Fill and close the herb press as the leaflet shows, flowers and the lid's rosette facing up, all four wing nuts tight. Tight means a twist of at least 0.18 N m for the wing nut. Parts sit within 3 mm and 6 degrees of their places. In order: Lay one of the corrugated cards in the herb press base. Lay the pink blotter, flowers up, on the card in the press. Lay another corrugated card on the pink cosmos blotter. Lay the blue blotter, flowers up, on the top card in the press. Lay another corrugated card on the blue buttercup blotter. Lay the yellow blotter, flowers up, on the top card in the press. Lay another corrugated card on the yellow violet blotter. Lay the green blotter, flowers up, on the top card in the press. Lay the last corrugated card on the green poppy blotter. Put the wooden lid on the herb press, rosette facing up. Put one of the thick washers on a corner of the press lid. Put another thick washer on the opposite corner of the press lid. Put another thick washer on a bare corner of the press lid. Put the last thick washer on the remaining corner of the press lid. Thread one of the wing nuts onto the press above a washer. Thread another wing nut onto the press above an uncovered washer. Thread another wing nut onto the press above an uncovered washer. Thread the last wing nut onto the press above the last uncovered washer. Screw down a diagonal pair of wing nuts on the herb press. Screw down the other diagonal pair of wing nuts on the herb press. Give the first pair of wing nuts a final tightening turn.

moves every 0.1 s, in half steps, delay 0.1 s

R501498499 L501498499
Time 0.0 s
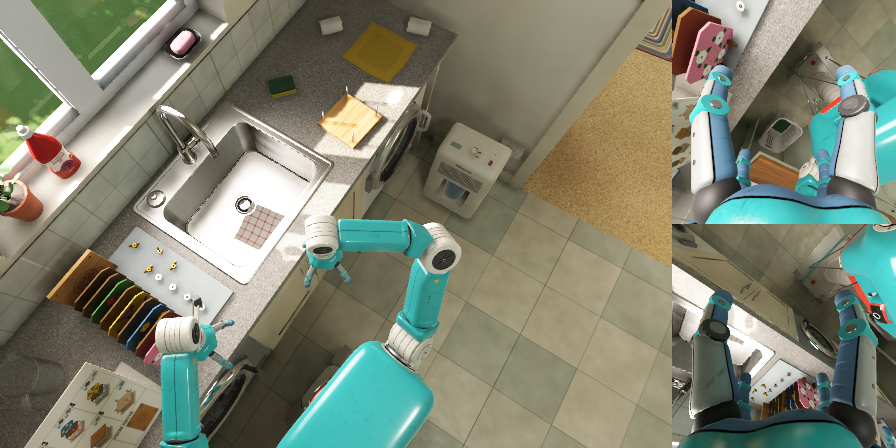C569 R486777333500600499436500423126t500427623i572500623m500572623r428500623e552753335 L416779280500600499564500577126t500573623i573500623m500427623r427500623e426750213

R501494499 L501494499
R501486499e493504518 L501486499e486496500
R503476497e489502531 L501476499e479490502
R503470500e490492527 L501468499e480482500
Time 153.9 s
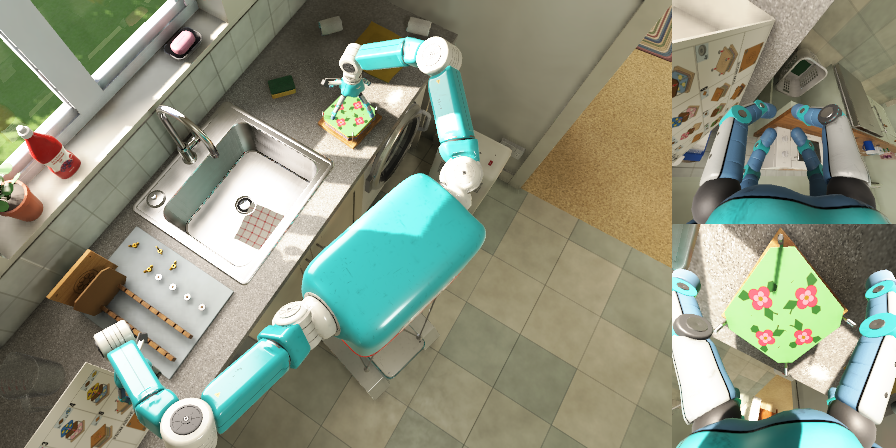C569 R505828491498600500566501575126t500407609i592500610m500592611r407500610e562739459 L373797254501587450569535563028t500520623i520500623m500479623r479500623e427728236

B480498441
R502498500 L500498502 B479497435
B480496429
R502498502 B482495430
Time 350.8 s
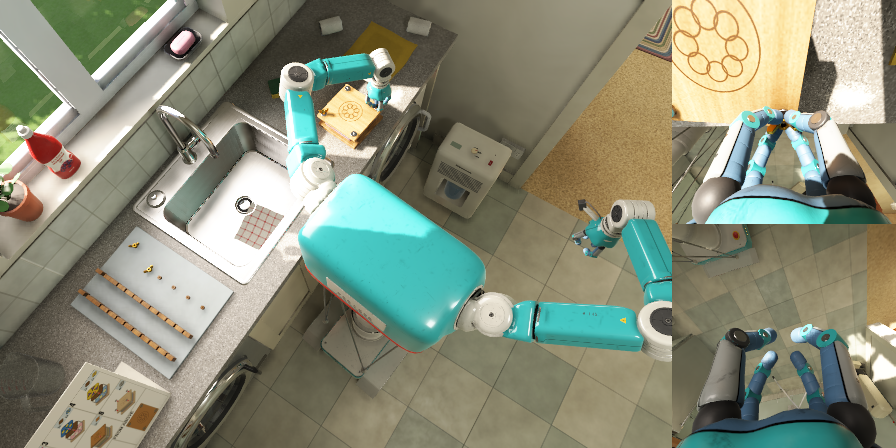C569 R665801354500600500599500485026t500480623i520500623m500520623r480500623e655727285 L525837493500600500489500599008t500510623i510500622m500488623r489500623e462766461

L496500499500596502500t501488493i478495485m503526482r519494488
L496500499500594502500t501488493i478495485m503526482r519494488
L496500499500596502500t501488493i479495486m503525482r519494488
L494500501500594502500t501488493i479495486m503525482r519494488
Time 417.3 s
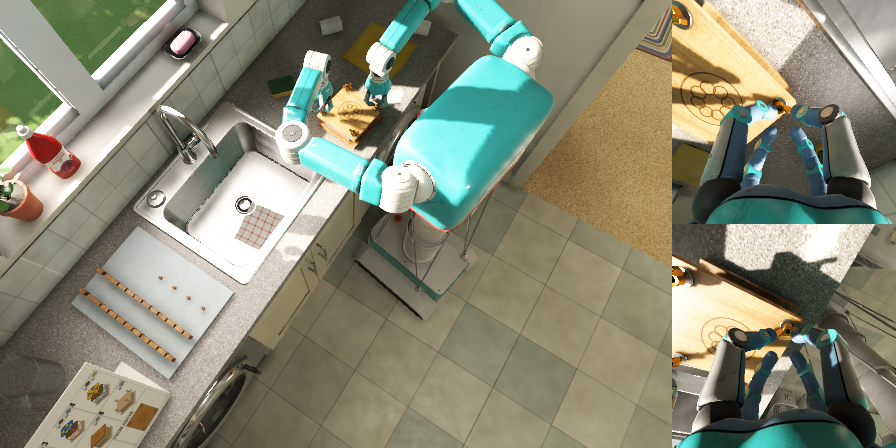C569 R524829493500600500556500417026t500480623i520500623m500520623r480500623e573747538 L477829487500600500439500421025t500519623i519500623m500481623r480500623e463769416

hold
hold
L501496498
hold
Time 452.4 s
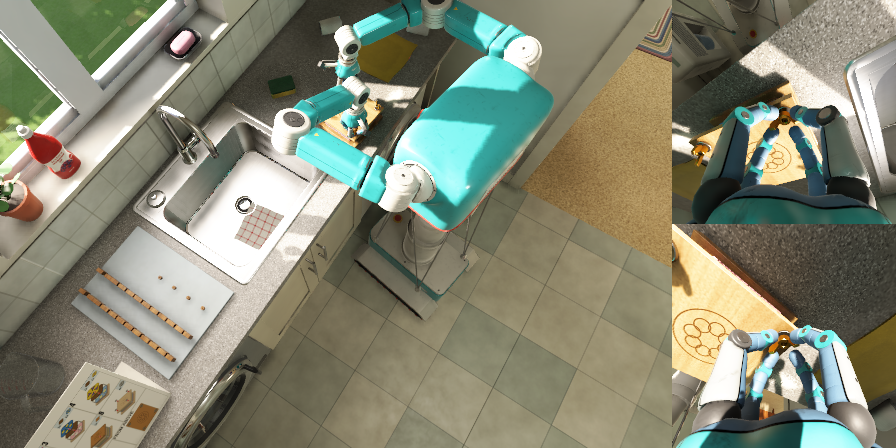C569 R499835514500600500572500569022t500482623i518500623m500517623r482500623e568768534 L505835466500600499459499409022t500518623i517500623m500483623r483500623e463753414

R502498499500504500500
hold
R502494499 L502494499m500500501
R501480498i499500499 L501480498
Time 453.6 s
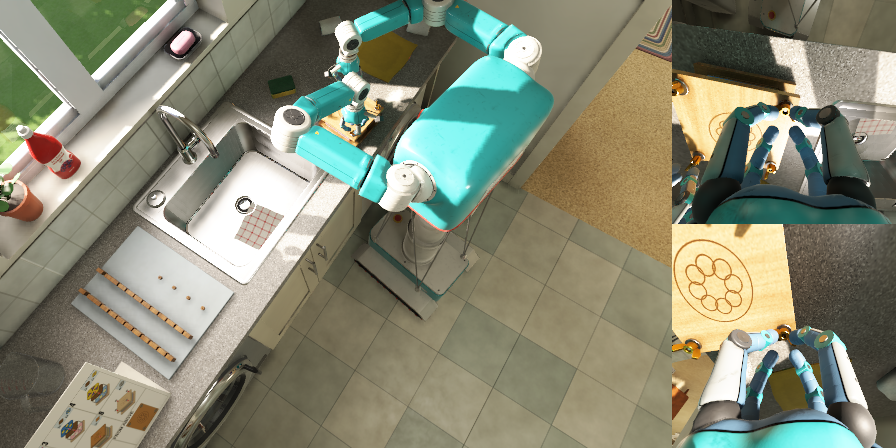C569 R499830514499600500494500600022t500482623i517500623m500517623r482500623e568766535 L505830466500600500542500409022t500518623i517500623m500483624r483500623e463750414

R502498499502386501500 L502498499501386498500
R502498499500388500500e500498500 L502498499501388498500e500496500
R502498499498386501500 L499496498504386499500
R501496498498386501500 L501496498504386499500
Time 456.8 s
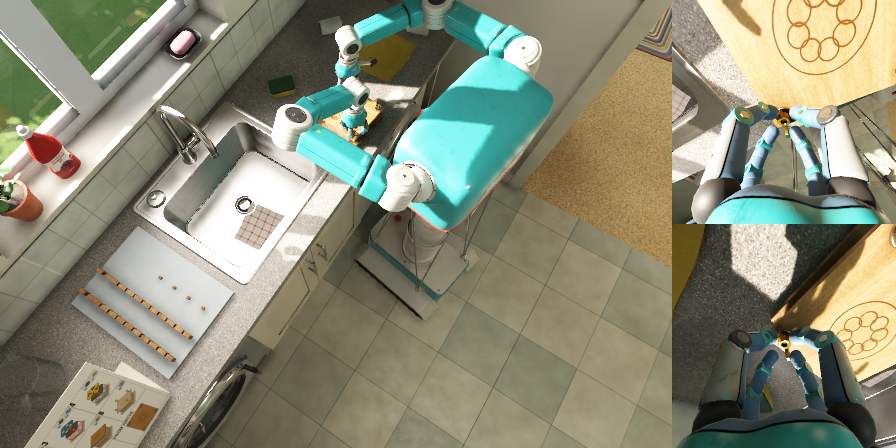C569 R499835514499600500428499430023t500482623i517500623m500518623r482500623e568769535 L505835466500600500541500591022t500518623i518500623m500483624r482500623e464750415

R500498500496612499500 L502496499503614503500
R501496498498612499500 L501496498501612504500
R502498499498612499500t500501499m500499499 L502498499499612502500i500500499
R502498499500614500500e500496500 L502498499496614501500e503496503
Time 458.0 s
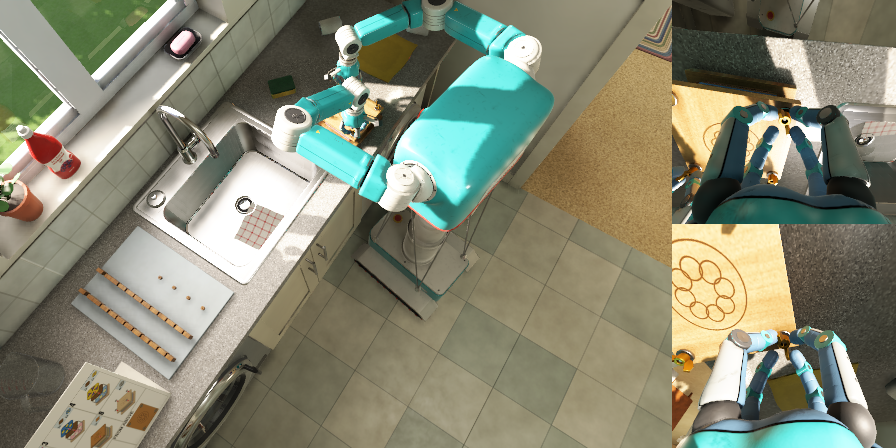C569 R499835514499600500519500598022t500482623i517500623m500518623r482500623e568770535 L505835466500600500519500402022t500518623i518500623m500483624r482500623e463751415

R502496499498608501500m500499500 L502498499499606502500
R502496499500566500500 L502496499500566500500
R502498499500524500500 L502496499500526500500
Lr501500500
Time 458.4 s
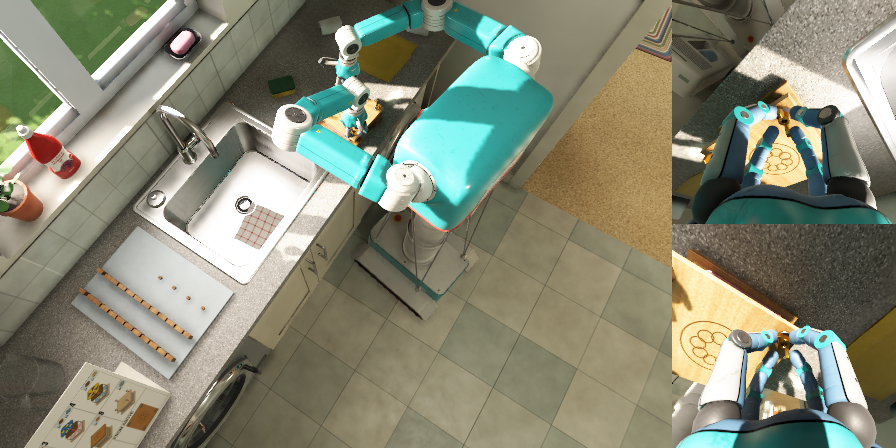C569 R499835514499600500578501562022t500482623i517500623m500518623r482500623e568771535 L505835466500600500450500413022t500518623i518500624m500483624r482500623e463750415

hold
R502494499 L502494499
R502480499 L502480499
R502466499500494500500 L502466499500492500500r501500500
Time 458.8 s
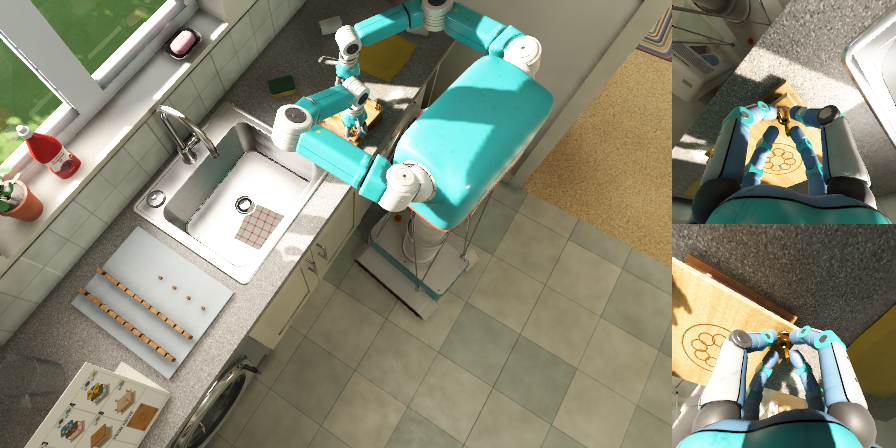C569 R499835514499600500579501561022t500482623i517500623m500518623r482500623e568771535 L505835466500600500449500414022t500518623i518500624m500483624r482500623e463750415

R501472498500454500500 L504472499500454500500
R501488498502410499500t500499500e498490501 L503490497500412500500e503490503
R502496499502392499500m500501500e498492501 L502498499500392500500r499500500e503492503
R502496499502388499500 L500498500500388500500
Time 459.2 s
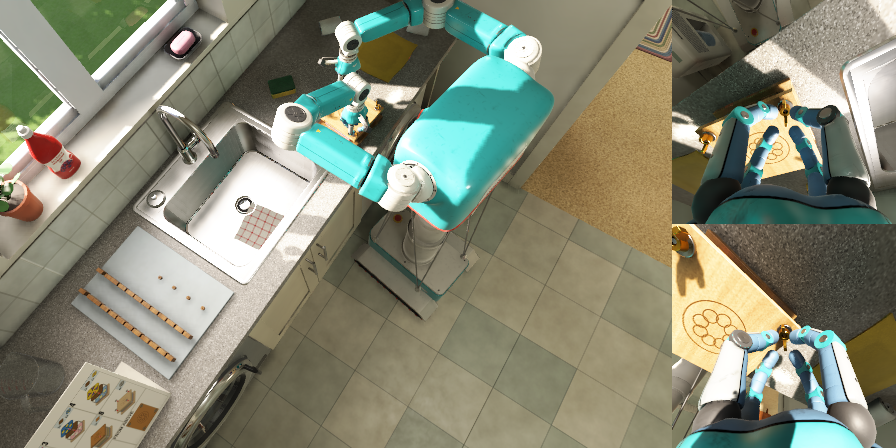C569 R499831514499600500554501584021t500483623i517500623m500517623r482500623e568768535 L505831466500600500480500402022t500518623i518500624m500483624r483500623e464747414

R501498498502386499500 L501498498500386500500
R501498498502388501500 L501498498502386499500e503496503
R502498499502386499500 L501498498502386499500
R502498499502386499500 L502496499502388499500
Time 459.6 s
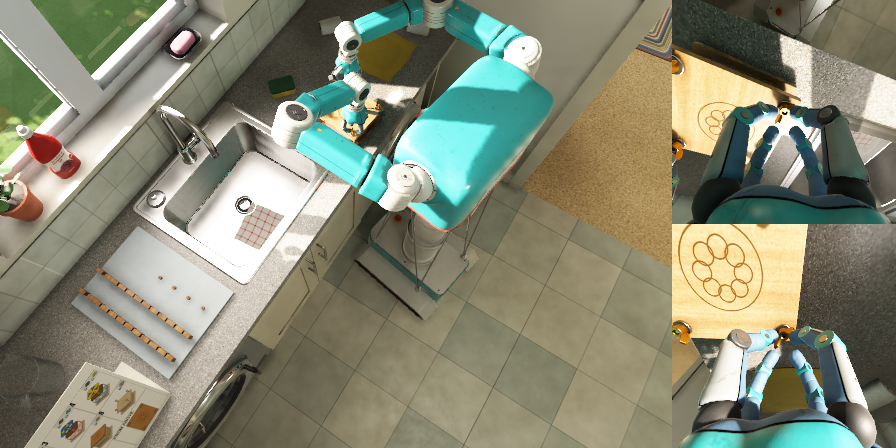C569 R499831514499600500473500596023t500482623i517500623m500518623r482500623e568768535 L505831466499600499560500420022t500518623i518500624m500483624r482500623e464746415

R501498498500388500500e500496500 L502496499504388499500e502492499
R501496498498388501500 L502498499506386498500
R500496500498386501500 L501498498503386497500
R502498499500386500500 L501498498501386498500
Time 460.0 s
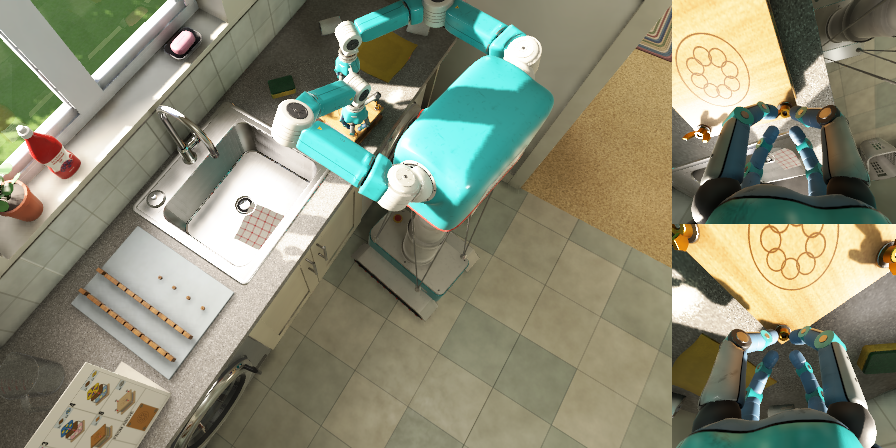C569 R499830514499600499410500544023t500482623i517500623m500518623r482500623e568767535 L505831466499600501600501492022t500518623i518500624m500483624r482500623e464745415

R502498499502386501500e500496500 L500496500499386498500e503492503
R501496498503386503500 L502496499499388498500
R501496498505388503500 L502498499499388498500
R502498499504388501500 L501498498498386499500e506494507
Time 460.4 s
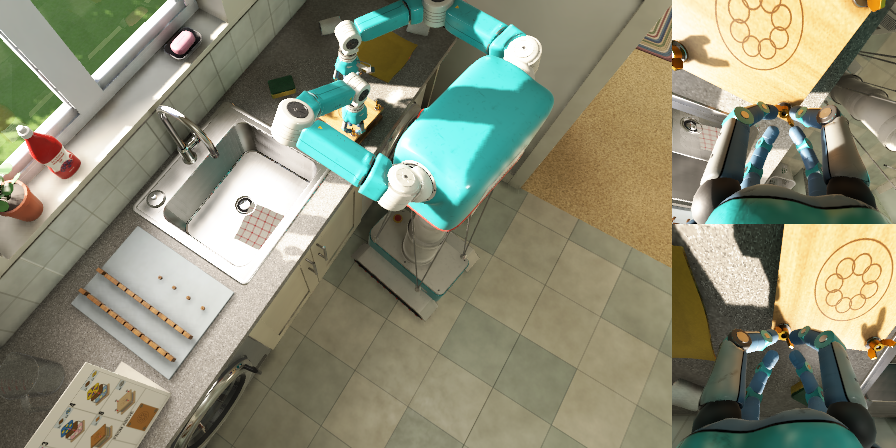C569 R499831514499600499408499462023t500482623i517500623m500518623r482500623e569767535 L505830466500600501572500569022t500518623i518500624m500483624r482500623e465744415

R502498499504386499500 L501498498499386498500
R502496499502386499500e498494499 L502496499500386500500
R501496498502386499500 L502498499500386500500
R501496498502388501500 L502498499502388499500
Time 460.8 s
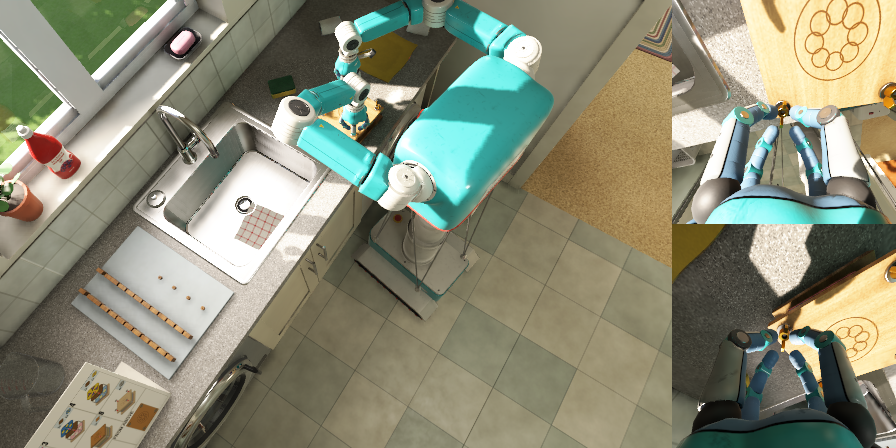C569 R499831514499600500468500405023t500482623i517500623m500518623r482500623e568767535 L505831466500600499495501600022t500518623i518500624m500483624r482500623e466743416

R501498498502388499500 L501498498502388499500e505490503
R502496499502388499500 L501496498500388500500
R502496499502386499500 L504496499500386500500
R502498499502394499500e500496500 L502498499500394500500
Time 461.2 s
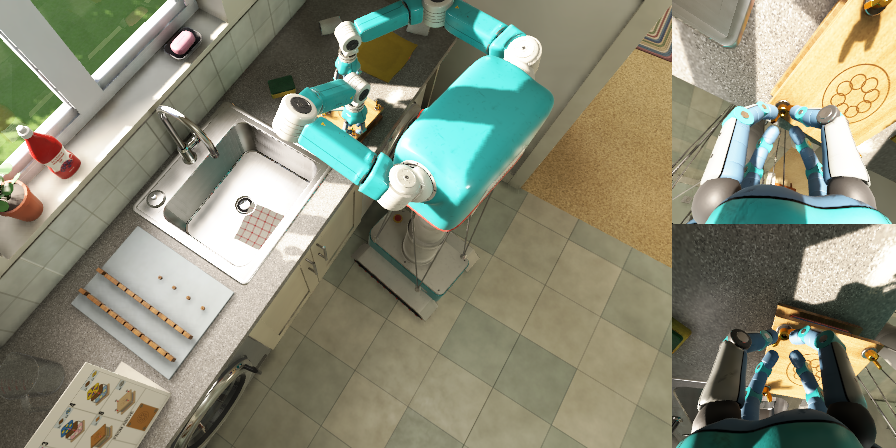C569 R499831514499600500548500413023t500482623i517500623m500518623r482500623e568767535 L505831466500600500423500564022t500518623i518500624m500483624r482500623e466741416

R501506498500434500500 L501506498500434500500
R499512498501476502500 L501512498502476499500
R502518499 L502518499
R502520499500508500500 L502520499500508500500
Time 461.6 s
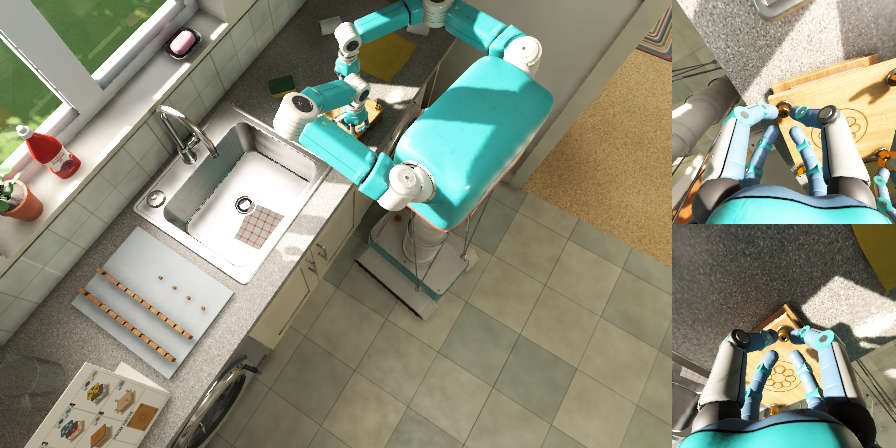C569 R499832514499600500585501447023t500482623i517500623m500518623r482500623e568768535 L505832466500600500402500517022t500518623i518500624m500483624r482500623e467741417

R501512498498546501500 L502512499498548501500
R501502498498588501500 L501502498498590501500e501504504
R502496499498610501500 L501498498500608500500
R502496499498614501500r501500500e500498500 L502496499500612500500
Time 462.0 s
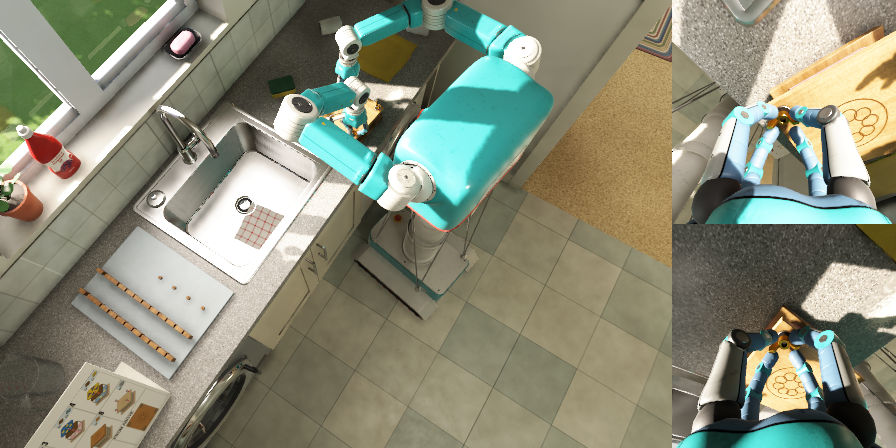C569 R499835514499600500563500422023t500482623i517500623m500518623r482500623e568770535 L505835466500600499413500550022t500518623i518500624m500483624r482500623e467743418

R501498498498612501500 L502498499500612500500
R502498499498612499500 L502498499500614500500
R502498499498614499500 L502496499501614502500
R501496498498614501500i500500501e498500499 L502496499501614502500e499500498
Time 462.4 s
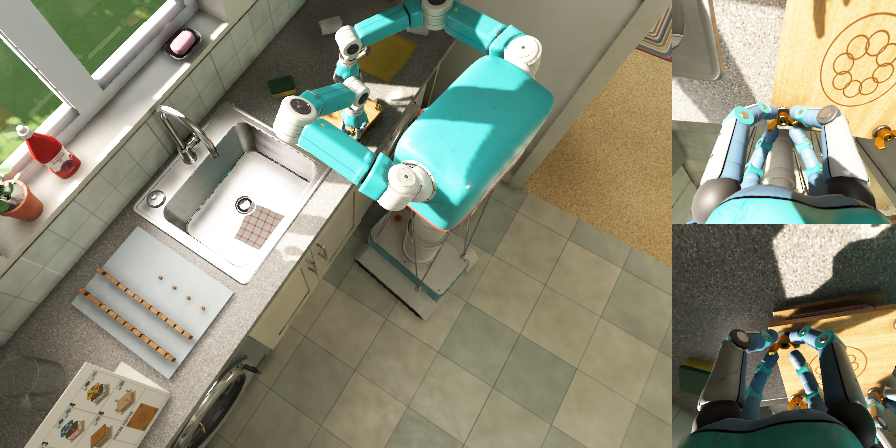C569 R499835514499600500484499401023t500482623i518500623m500518623r482500623e568770535 L505835466500600499479501598022t500518623i518500624m500482624r482500623e466745417

R501496498498614501500 L502498499501614502500m500500499
R502496499498614499500 L502498499501614502500t500499501
R502498499496614499500 L501496498502614501500
R502498499496614499500e501502502 L499496498502614501500e496498495
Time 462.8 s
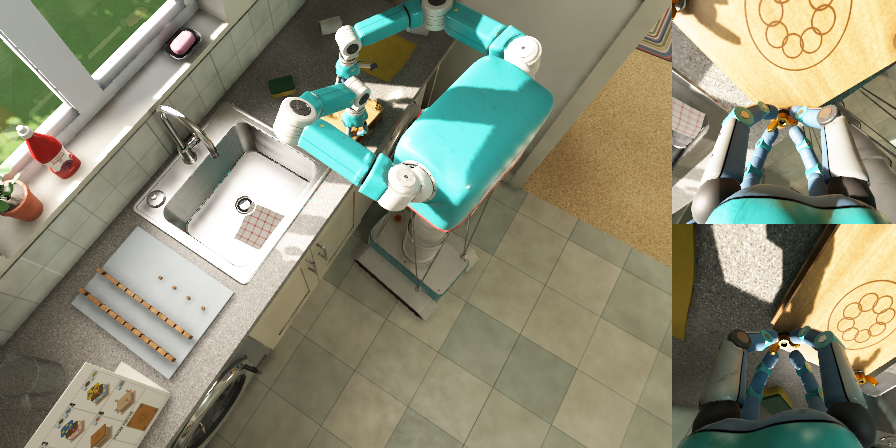C569 R499835514499600500422499438023t500482623i518500624m500518623r482500624e568771535 L505835466499600500550500586023t500518623i518500624m500481624r482500623e466746417

R502496499498612499500 L500498500501612502500
R502496499499612498500i500500499r502500499 L500498500499612502500t500500499m500502499
R501498498500614500500e500502500 L500498500497612503500
R499498498500614500500 L502496499496612501500
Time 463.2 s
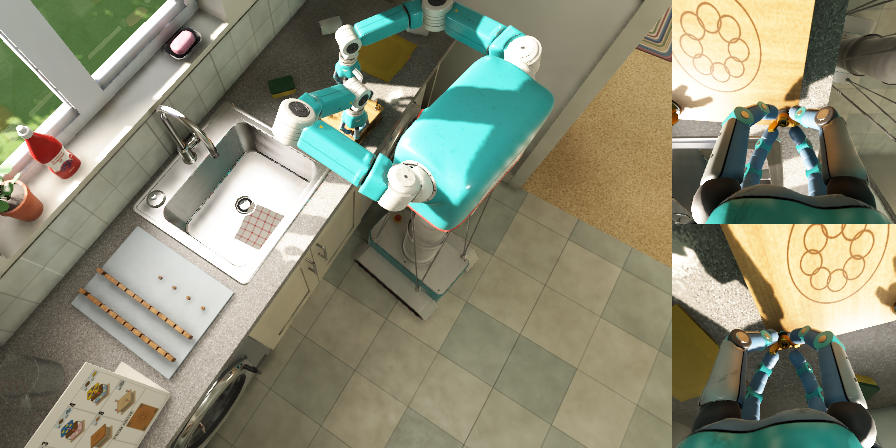C569 R499835514499600499404500528023t500482623i518500624m500518623r482500623e569771535 L505836466500600501600500509022t500517624i518500624m500482623r482500623e465746416

R502496499500614500500 L502496501498614501500m500501500
R502496499500614500500e500500500 L502496499498614501500e501500502
R502496499500612500500 L502496499501614502500
R502496499498614501500 L504498499500614500500
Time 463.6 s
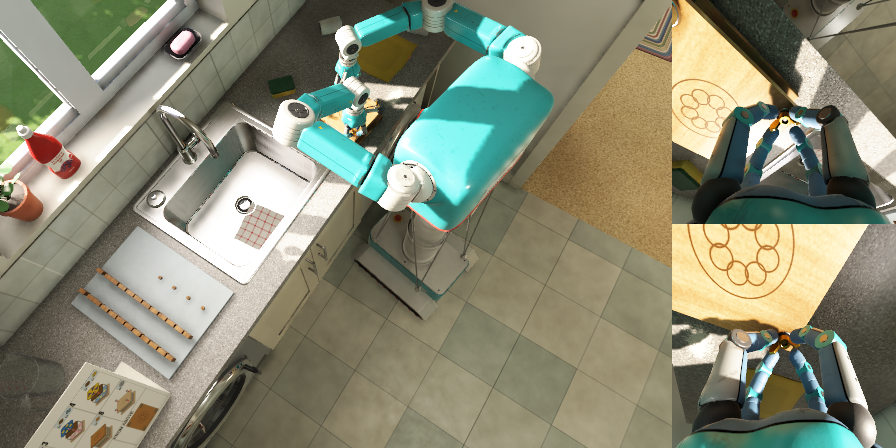C569 R499835514499600500457500590023t500482623i518500623m500518623r482500623e569772535 L505835466500600499573500432022t500518623i518500624m500483623r482500623e465747417

R501498498498614501500i499500500 L502498499498612501500
R500498500498612501500e500500500 L502498499498612501500e501500502
R502496499498612501500 L501498498501614502500
R502496499500606500500i499500500 L501496498501606502500
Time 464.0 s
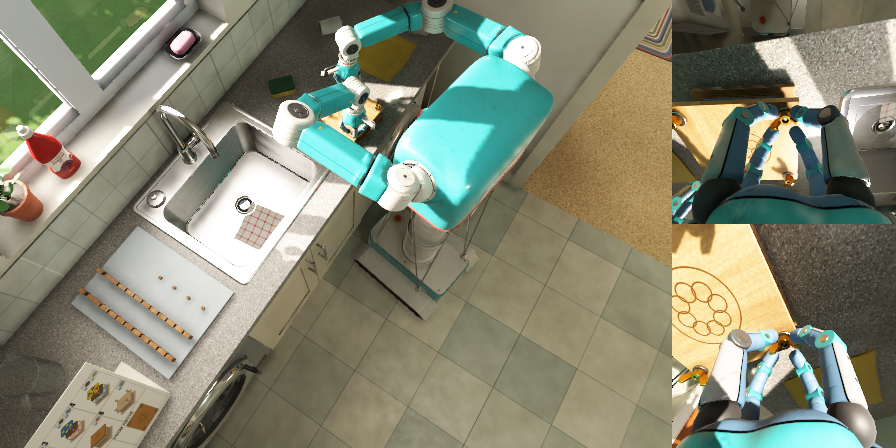C569 R499835514499600500540501592023t500482623i518500623m500518623r482500623e569773535 L505835466500600499497499400022t500518623i518500624m500483623r482500623e465747417

R502498499500566500500 L502498499500566500500m500500501
R502498499500524500500 L502498499500524500500
hold
Lt500499500
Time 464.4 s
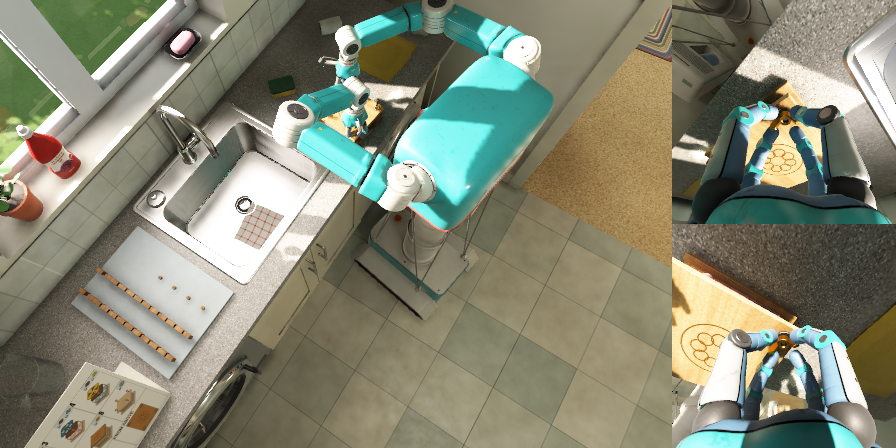C569 R499835514499600500579501561023t500482623i518500623m500518623r483500623e569773535 L505835466500600500449500414022t500518623i518500624m500483623r482500623e465748416

R501494498 L499494498
R501478498 L499480498
R501464498501492502500 L502466499500492500500m500500499
R502472499501454502500i498500499r501500500 L502472499500454500500e503478497
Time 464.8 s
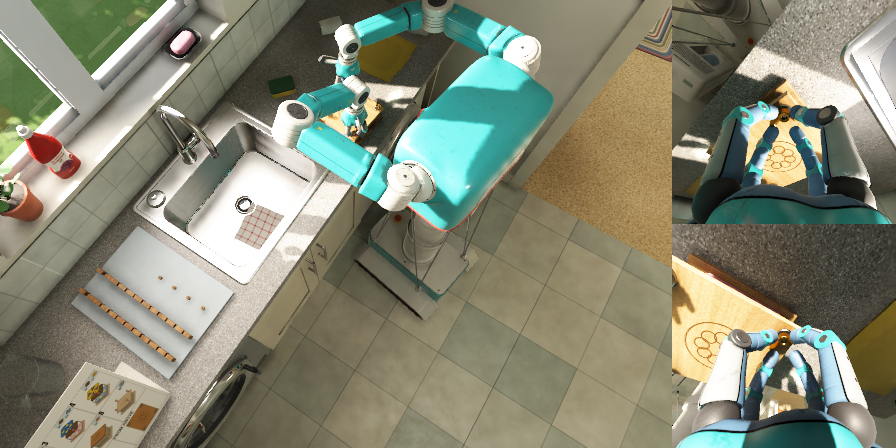C569 R499833514499600500579501561023t500482623i518500623m500518623r483500623e569773535 L505833466500600500449500414022t500518623i518500624m500483624r482500623e464747416

R502490499500410500500i500500499r499500500 L501488498500412500500e504486501
R500498500502390499500i501500500 L501498498499390498500e502494501
R499498498502388499500i501500500 L502498499499386498500
R501496498502388499500e500492500 L502498499500388500500
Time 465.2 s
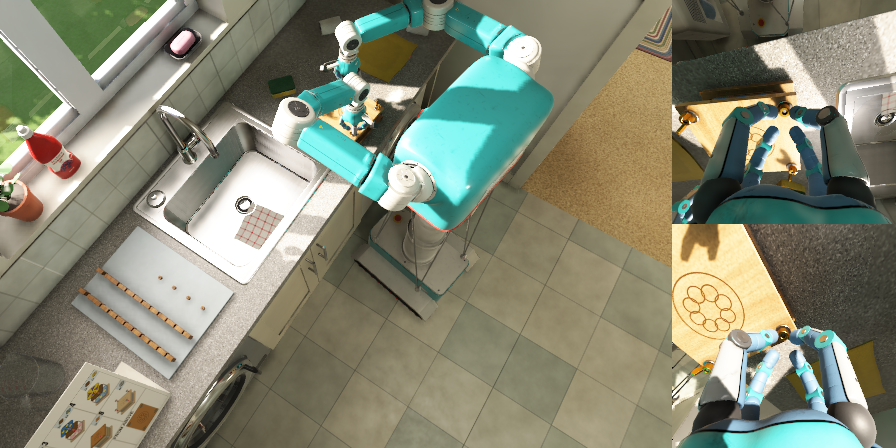C569 R499831515499600500525501597023t500482623i517500623m500518623r483500623e569771535 L505831466500600499512499401021t500517623i518500624m500483623r482500623e465744415

R503496497502388501500 L502498499500388500500
R502496499502386501500 L501496498502386499500e505490503
R502498499502388499500 L501496498502388499500
R502498499500386500500 L501498498502386499500
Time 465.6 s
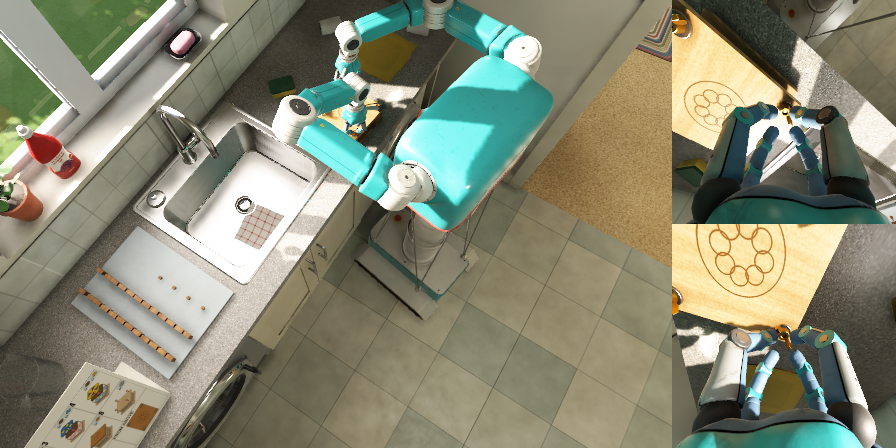C569 R499831514499600500445499583023t500482623i518500623m500518623r482500623e569769535 L505831466500600500582500443022t500517623i518500624m500483623r482500623e466742416

R501498498498386501500 L502498499504388499500
R502498499498386501500e500496500 L502498499504388499500e504488501
R501496498501388502500 L501498498503386497500
R502496499503388503500 L501496498499386498500
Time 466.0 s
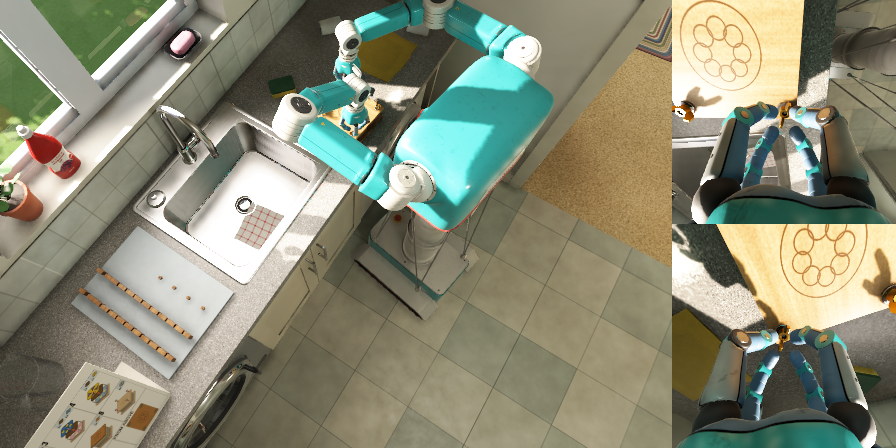C569 R499831514499600497401500513023t500482623i518500623m500518623r482500623e569769535 L505831466500600502597500523022t500517623i518500624m500483623r482500623e466741416

R501498498505388503500 L502496499498388499500e506492507
R502498499504386501500 L502498499498388499500
R502496499504386501500 L502498499499386498500
R501496498504388501500e498492499 L502498499499386498500e508488506
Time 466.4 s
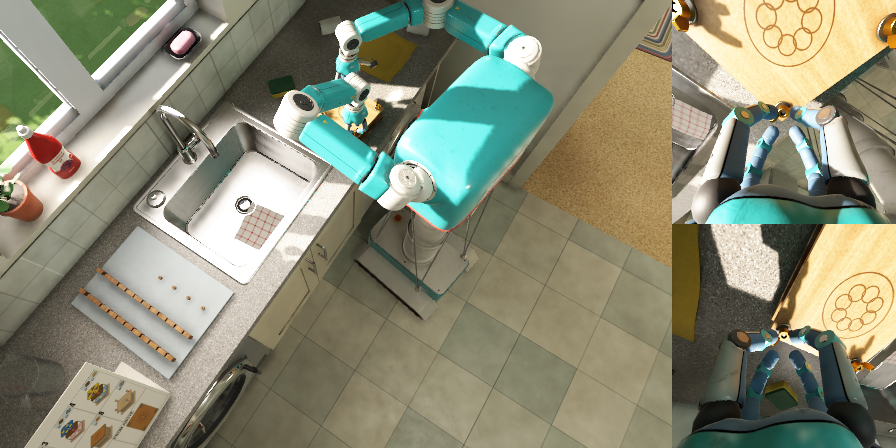C569 R499831514499600499424499435023t500482623i518500623m500518623r482500623e569769535 L505831466500600500547500588022t500517623i518500624m500483623r482500623e467739417

R501498498504388501500 L502496499500388500500
R500496500502386501500 L502496499500386500500
R502496499502386499500 L501498498500386500500
R501496498502386499500 L501498498500388500500e510484505
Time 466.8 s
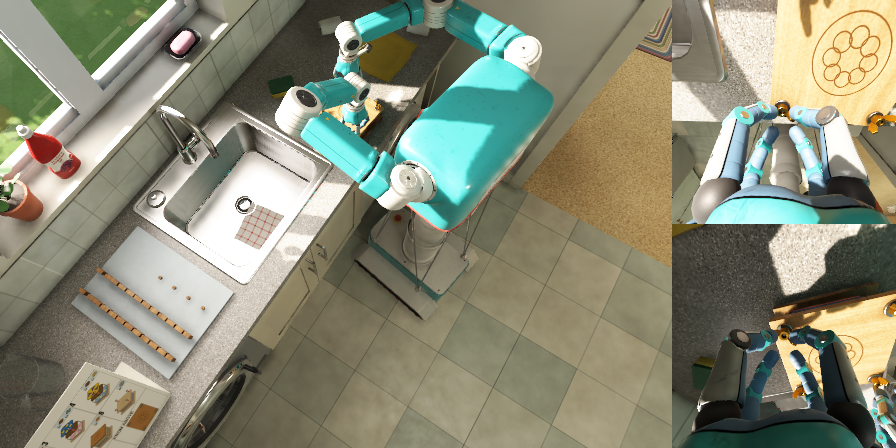C569 R499831514499600500498500400023t500482623i518500623m500518623r482500623e569768535 L505831466500600500464500593022t500517623i518500624m500483623r482500623e469736418

R501498498502388499500 L501498498500388500500
R502498499502386501500e498494501 L504496499500386500500
R502498499502394501500 L502498499502394499500
R501502498500434500500 L502504499502434499500
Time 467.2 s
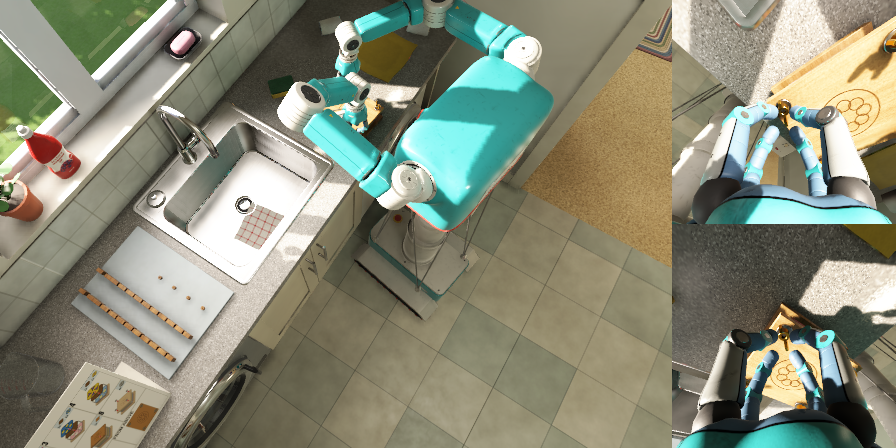C569 R499831514499600500573501432023t500482623i518500623m500518623r482500623e569768535 L505831466500600499407500536022t500517623i518500624m500483623r482500623e471733419

R501512498500476500500 L501512498500476500500
R502520499 L501520498e501508510
R502520499500508500500 L502520499500508500500e501512512
R499512498500548500500 L502512499500546500500e497514505
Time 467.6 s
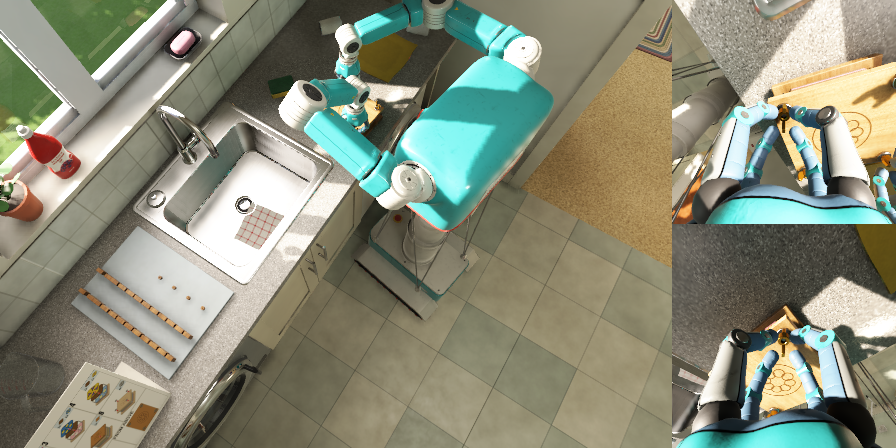C569 R499834514499600500585501447023t500482623i518500623m500518623r482500623e569769535 L505834466500600500402500518022t500517623i518500624m500483623r482500623e472734421

R501504498498590501500 L499504498500590500500e493514498
R501496498498608501500 L499498498500608500500
R502496499498612501500 L502496499501612502500
R502496499498612501500t500501500m500499500 L502496499501612502500
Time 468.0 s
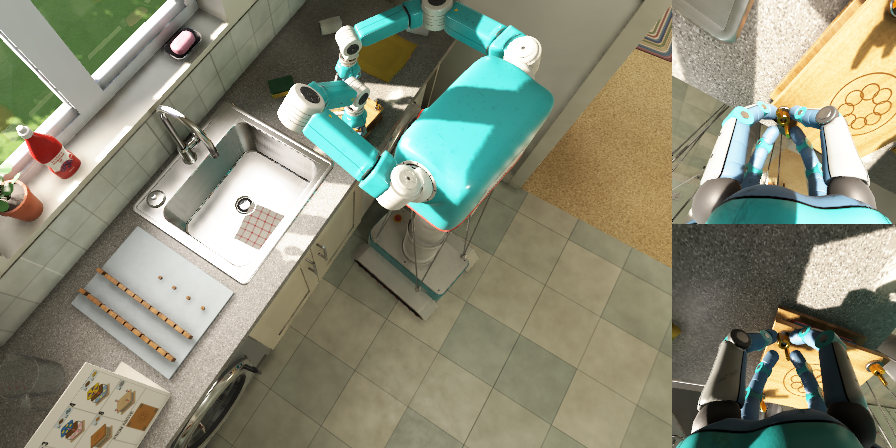C569 R499835514499600500535500406023t500482623i518500623m500518623r482500623e569771535 L505836466500600499433501574022t500517623i518500624m500483623r482500623e471737421

R502496499498612499500e498498499 L500496500500614500500i499500499
R502496499498614499500 L500496500500614500500
R499496498498614501500 L500496500501614502500
R502498499498614501500 L502496499501614502500e498504499
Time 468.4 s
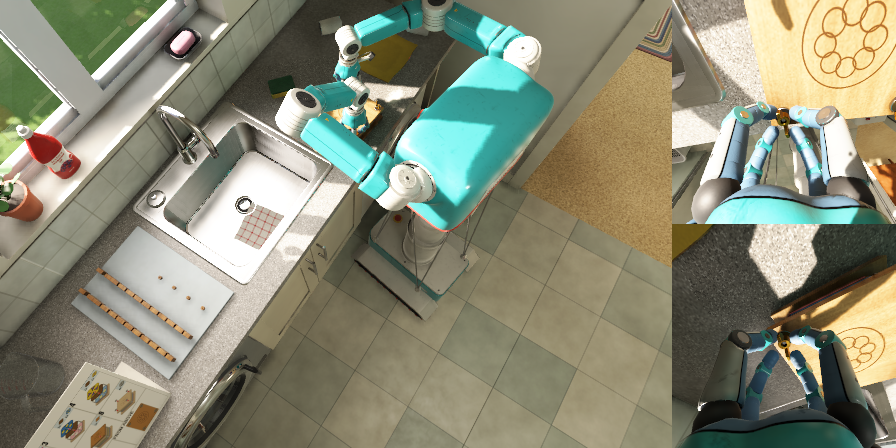C569 R499835514499600500454499411023t500482623i518500623m500519623r482500623e568771535 L505836466500600500510500599022t500517623i518500623m500483623r482500623e469740419

R502498499496614499500 L504498499501614502500
R502496499495612497500m500498499e498502499 L502498499502612501500
R502498499495614497500 L502498499502614501500
R502496499498614499500 L502496499501614502500i499500500e498506499
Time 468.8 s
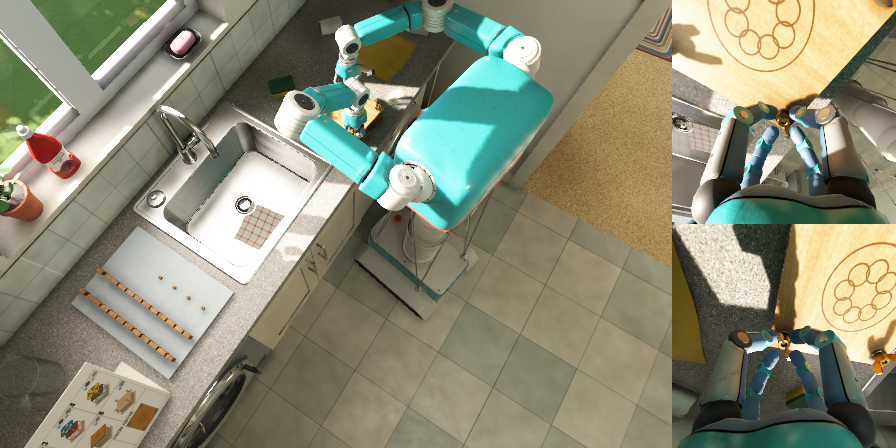C569 R499835514500600498403499476023t500482623i518500623m500518623r482500623e569772535 L505836466500600501581500558022t500517623i518500623m500483623r482500623e468741419

R502496499499614498500 L504496499499614502500r501500500
R502498499502612499500 L502498499498612501500
R501498498502612499500t500501499e500500500 L501498498496612501500e498506501
R501496498500612500500 L501498498496612501500i499500500
